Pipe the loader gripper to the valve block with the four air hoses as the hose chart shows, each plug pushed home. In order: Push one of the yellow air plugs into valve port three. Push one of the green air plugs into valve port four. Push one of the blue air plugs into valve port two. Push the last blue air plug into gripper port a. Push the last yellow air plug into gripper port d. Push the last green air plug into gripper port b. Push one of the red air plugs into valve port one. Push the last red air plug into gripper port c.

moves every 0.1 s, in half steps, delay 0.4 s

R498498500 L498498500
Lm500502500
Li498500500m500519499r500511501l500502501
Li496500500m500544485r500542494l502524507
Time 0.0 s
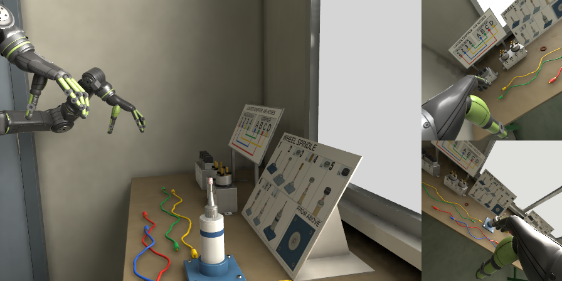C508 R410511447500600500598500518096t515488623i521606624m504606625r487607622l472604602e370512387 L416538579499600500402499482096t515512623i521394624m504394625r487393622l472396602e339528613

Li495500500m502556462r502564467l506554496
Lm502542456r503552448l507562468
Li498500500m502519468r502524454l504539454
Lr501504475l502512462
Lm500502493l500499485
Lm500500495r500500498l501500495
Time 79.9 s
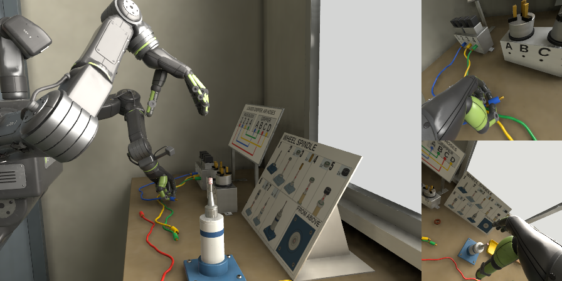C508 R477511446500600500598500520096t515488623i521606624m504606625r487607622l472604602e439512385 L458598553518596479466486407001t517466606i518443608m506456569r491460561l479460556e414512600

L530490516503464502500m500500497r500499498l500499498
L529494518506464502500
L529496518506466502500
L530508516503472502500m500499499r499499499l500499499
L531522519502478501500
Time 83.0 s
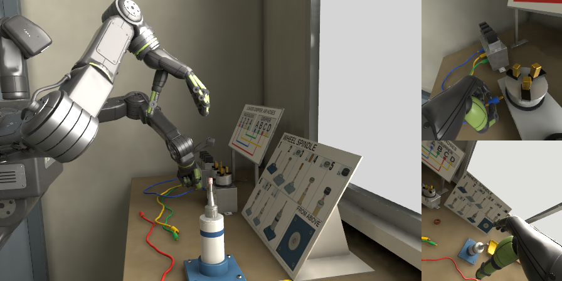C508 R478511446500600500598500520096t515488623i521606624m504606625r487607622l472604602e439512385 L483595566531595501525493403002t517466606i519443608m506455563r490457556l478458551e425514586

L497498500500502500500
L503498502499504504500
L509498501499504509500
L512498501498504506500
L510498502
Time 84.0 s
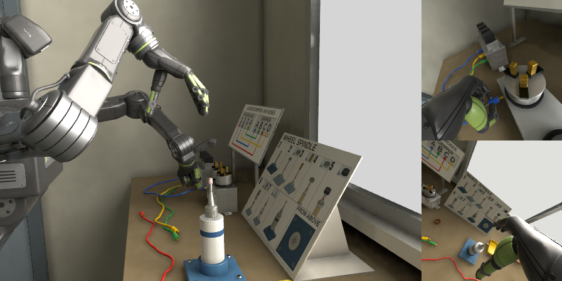C508 R478511446500600500598500520096t515488623i521606624m504606625r487607622l472604602e438512385 L483595565527596499522493403002t517466606i519443608m506455563r490457556l478458551e425513586

hold
L499494502
L490494500
L484494498
L478496497499498502500
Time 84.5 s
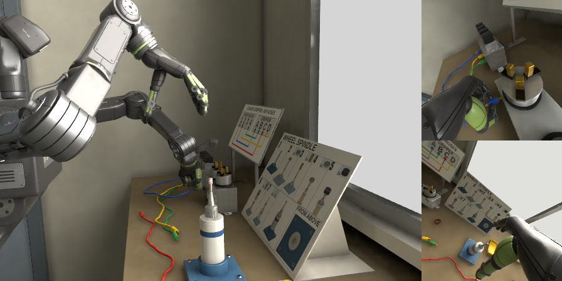C508 R477511446500600500598500520096t515488623i521606624m504606625r487607622l472604602e438512385 L484595566527596499523493403002t516465606i518443608m506455563r490457556l478458551e425514585

hold
L490498500
hold
hold
hold
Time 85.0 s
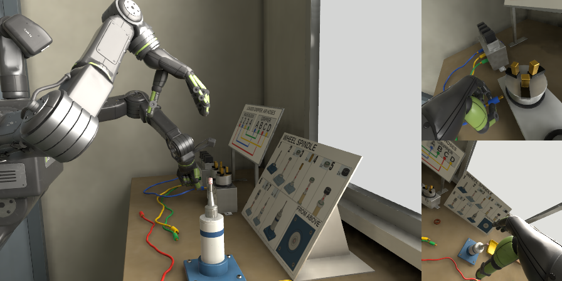C508 R478511446500600500598500520096t515488623i521606624m504606625r487607622l472604602e438512385 L482595565527596499523493403002t517466606i519443608m506455563r490457556l478458551e425513586

hold
hold
hold
hold
L503502502500502500500
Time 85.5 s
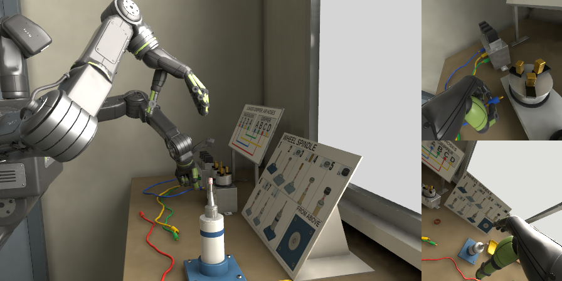C508 R478511446500600500598500520096t515488623i521606624m504606625r487607622l472604602e438512385 L481595565527596499523493403002t517466606i519443608m506455563r490457556l478458551e424513586

L508504503499502502500
L510502502
L510498502
L512496504
L512498504
L508498503
hold
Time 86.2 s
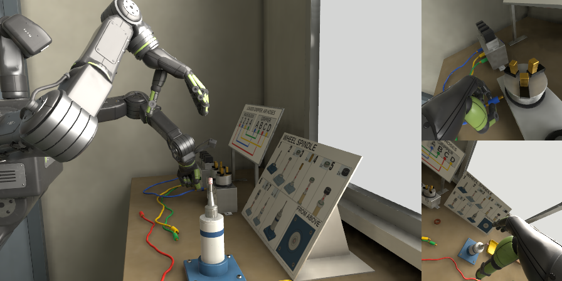C508 R478511446500600500598500520096t515488623i521606624m504606625r487607622l472604602e438512385 L483595565526597498522493403002t517466606i519443608m506455563r490457556l478458551e425514586

Lt503490495i502512492
hold
L503498502t503487494i501515490
L514494500t503480489i498521483r500500501
L522494501t504479487i498522481
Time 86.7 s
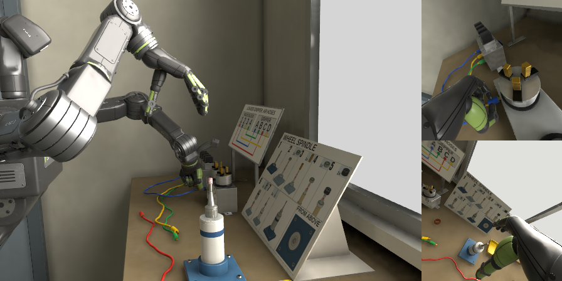C508 R477511446500600500598500520096t515488623i521606624m504606625r487607622l472604602e438512385 L485595566526597499523493403002t517466606i519443608m506455563r490457556l478458551e425514585

L525496503t506478487i502523482
L527496507t507478487i504522483
L525496506r500500499
L524496507t506478486i505522484
L524496507
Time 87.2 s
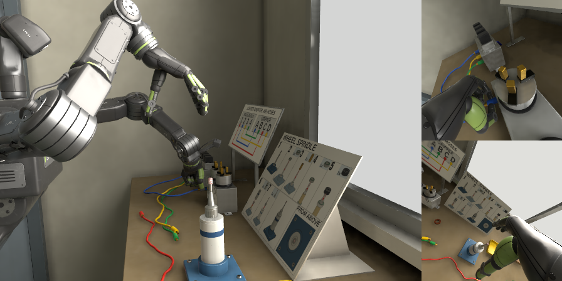C508 R477511446500600500598500520096t515488623i521606624m504606625r487607622l472604602e438512385 L487596566525597499523493403001t515465605i519443608m506455563r490457556l478458551e426515584

L521496508
L509496504
L499496502
L496496502
hold
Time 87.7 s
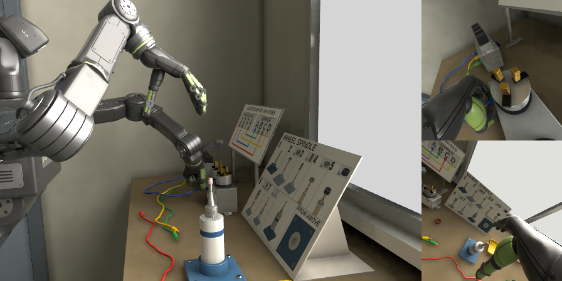C508 R476510446501600500598499520096t515488623i521606624m504606625r487607622l472604602e438512385 L488595567525597499523493403001t514465605i518443608m506455563r490457556l478458551e427516582

hold
hold
L497498500
hold
hold
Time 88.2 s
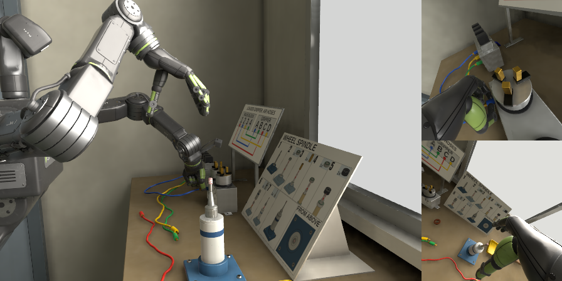C508 R478511446500600500598500520096t515488623i521606624m504606625r487607622l472604602e439512385 L488595567526597499523493403001t515465605i518443608m506455563r490457556l478458551e426515584

hold
Lt503486492i503515491
Lt500497499i500503499
Lt500502500i500499500
Lt500504501i499497500
Lt500508500i499491499m500501502r500501501l500501501
Lt502510501i499490499m500501505r500501502l501503503
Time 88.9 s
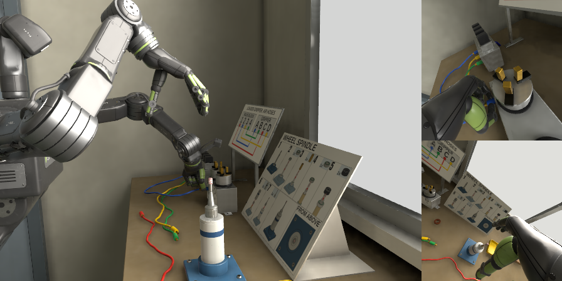C508 R478511446500600500598500520096t515488623i521606624m504606625r487607622l472604602e438512385 L487595566526597499522493403001t515465606i519443608m506455563r490457556l478458551e426515584

Lt502505500i499493499m500500506r500502506l500501504
Lt502500500i500498500m500500506r500501504l501502504
L494488501i500501500m500500506r500503504l501501505
L493464500m500501505r500502503l501501504
L485448494500506500500r500501503l500500504
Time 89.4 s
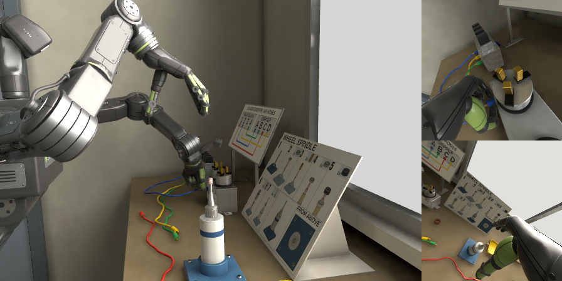C508 R478511446500600500598500520096t515488623i521606624m504606625r487607622l472604602e438512385 L487595567526597499523493403015t516474606i517433608m506456566r490458557l478460552e426515584

L465452480499520502500r500500502l500500502
L456470462497532500500m500500501r500500502
L463488437496536502500r500500502
L475500421496538502500r500499501
L480502415496540502500r500499501
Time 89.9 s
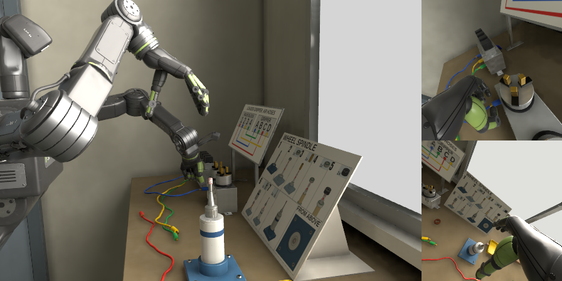C508 R478511446500600500598500520096t515488623i521606624m504606625r487607622l472604602e438512385 L485588565526597498519493402013t517473606i517433608m506456574r490461564l479461559e425511585

L480502415496538502500
L478502413496538502500
L478502413496538502500
L478502416495538504500
L480504415493540503500e516498467
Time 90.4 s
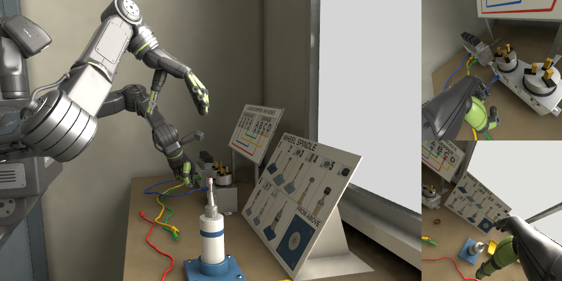C508 R478511446500600500598500520096t515488623i521606624m504606625r487607622l472604602e438512385 L477586546521597486484489402013t517473606i517433608m506456574r490460566l479461559e424507586

L480504415494540501500
L480502417496538502500
L478502416496538502500
L480508417494538501500
L481522426494538501500
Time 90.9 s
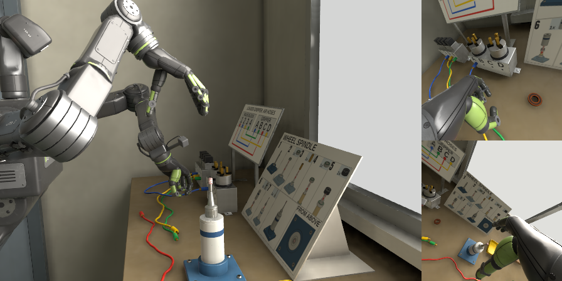C508 R478511446500600500598500520096t515488623i521606624m504606625r487607622l472604602e438512385 L472588522512596476451485414013t517473606i517433608m506456574r490460566l479461559e428507577

L485534441494536501500
L490538461496528502500
L495530479497518500500
L496516492
hold
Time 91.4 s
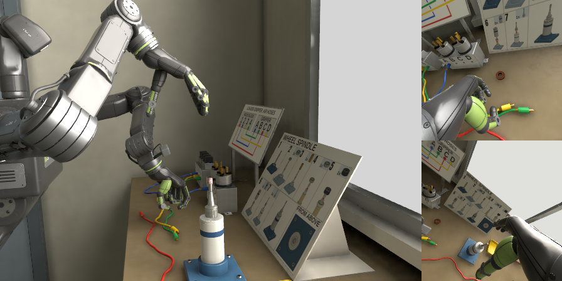C508 R477511446500600500598500520096t515488623i521606624m504606625r487607622l472604602e438512385 L467591500500596470424481437013t517473606i517433608m506456574r490460566l479461559e432509567

hold
L498498503500500500500
L499498502
L499500502
L497508500
L497516500498502499500
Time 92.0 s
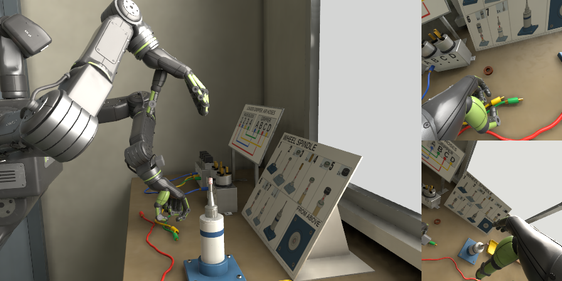C508 R477511446500600500598500520096t515488623i521606624m504606625r487607622l472604602e438512385 L466597495496595469418479447013t517473606i517433608m506456574r490460566l479461559e434514565

L497524500
L498524503
L497520500
L497514500
L497506500500500500500
hold
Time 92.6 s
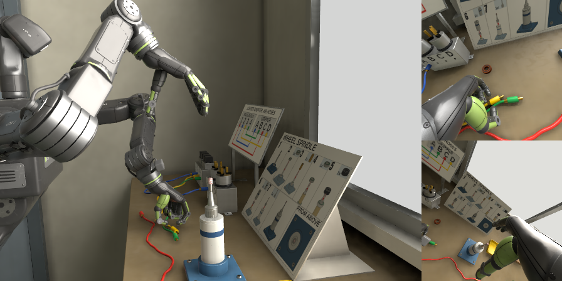C508 R478511446500600500598500520096t515488623i521606624m504606625r487607622l472604602e438512385 L466601495496595469417479448013t517473606i517433608m506456574r490460566l479461559e434516565

hold
Lt500495500i500505500
hold
hold
Li500505500
Lt500499500i500505500
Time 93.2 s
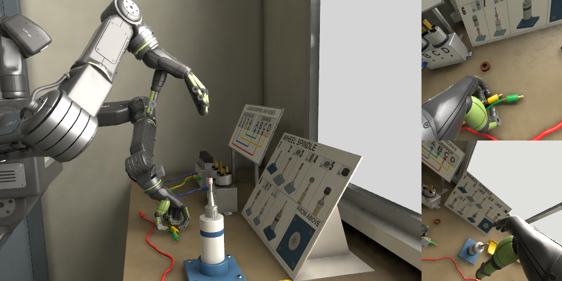C508 R478511446500600500598500520096t515488623i521606624m504606625r487607622l472604602e438512385 L465604495496595469417479448013t517473606i517433608m506456574r490460566l479461559e434519564

Lt500499500i500502500
Lt500497500i500499500
Lt500496500
hold
Lt500500499i500501500
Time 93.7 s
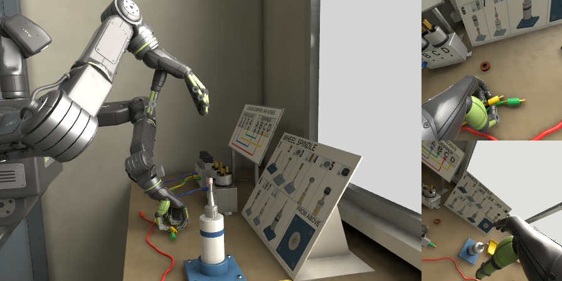C508 R478511446500600500598500520096t515488623i521606624m504606625r487607622l472604602e438512385 L465604495496595469417479448004t517468607i518440608m506456574r490460566l479461559e434519564

Lt501498498i501505498m500500499r500500499
Lt501494496i501508496m500500497r500500497l501500497
L499490504t501495498i501506497
L501468506500496500500m500500497r500500497
L505450511500490500500i501505498m500500497r500500497l501500497
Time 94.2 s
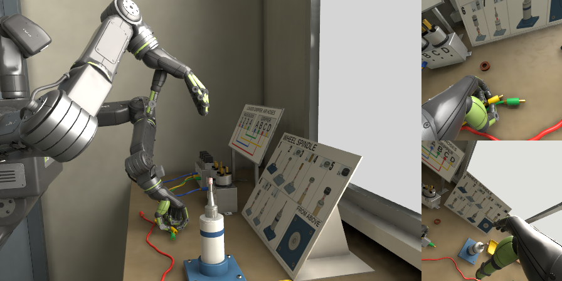C508 R477511446500600500598500520096t515488623i521606624m504606625r487607622l472604602e438512385 L465604495496595469417479448003t517466606i518439608m506456574r490460566l479461559e434519564

L512446521503476500500m500500497r500500497
L521448529504466501500t500495498i501506498m500500497r500500497
L524448532504462501500t500494497i501507497m500500497r500500497l500500498
L523452533504462501500m500500497
L519464535506462499500t501493496i501507496m500500497r500499498l500499498
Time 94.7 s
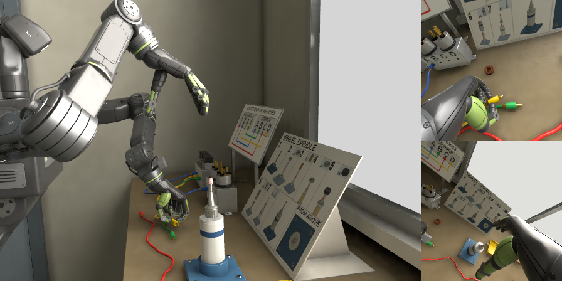C508 R478511446500600500598500520096t515488623i521606624m504606625r487607622l472604602e438512385 L467597497498595469420479443001t518465606i518441607m507456570r490460562l479461555e434515565

L516476536507462500500m500500497e500484490
L513488536506462502500i502508496r499499499l500499499e501490488
L511496537504462501500m500499498r499499499l500499499
L511500537506464499500
L511502537506464499500
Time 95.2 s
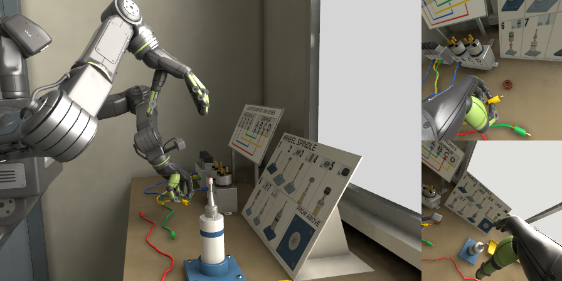C508 R478511446500600500598500520096t515488623i521606624m504606625r487607622l472604602e438512385 L473586506508596474446483418001t517465606i518442608m507456565r491460558l479460553e433508565

L511500537506462499500t501492497r500499499l500499499
L511500537504462501500
L511500537504462501500
L511502537506462499500
L511502537506464499500
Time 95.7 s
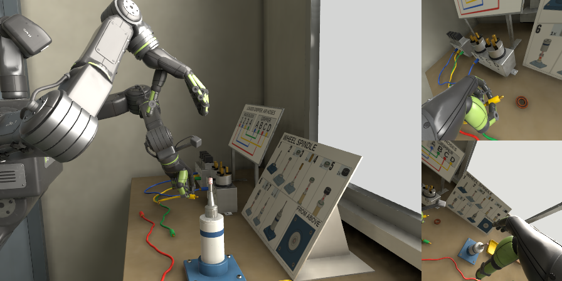C508 R478511446500600500598500520096t515488623i521606624m504606625r487607622l472604602e439512385 L477586516515597483477487403001t518465606i519442608m507455563r490459557l479459551e433508563

L512504538504466501500
L514516542504470501500
L517530542503478500500
L519536533t501492496i501508495r500499499
L517532522i501509495
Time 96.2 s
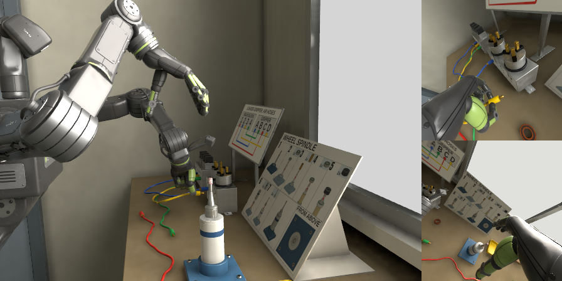C508 R478511446500600500598500520096t515488623i521606624m504606625r487607622l472604602e438512385 L481586526519598494512492401001t518464606i519442608m507455563r490458556l478458551e434511561

L507516510
hold
hold
hold
hold
